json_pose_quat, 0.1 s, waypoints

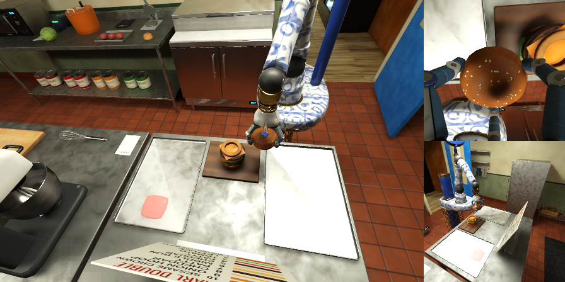R 390 -99 156, 1 0 -100, -54 -84 -1, 93, tips 0 -56 146, 46 27 147, -47 27 146. Base. Camera 924 -136 755, -62 -20 -75, -19 98 -10
{"arm": {"position": [0.390, -0.099, 0.156], "rotation": [0.003, -0.960, 0.281, -0.003], "gripper": 0.093, "thumb": [0.000, -0.056, 0.146], "index": [0.046, 0.027, 0.147], "middle": [-0.047, 0.027, 0.146]}, "base": [0.000, 0.000, 0.000]}

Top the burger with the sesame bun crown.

{"arm": {"position": [0.395, -0.132, 0.156], "rotation": [0.003, -0.933, 0.360, -0.004], "gripper": 0.091, "thumb": [0.000, -0.055, 0.146], "index": [0.045, 0.026, 0.147], "middle": [-0.046, 0.026, 0.146]}, "base": [0.000, 0.001, 0.000]}
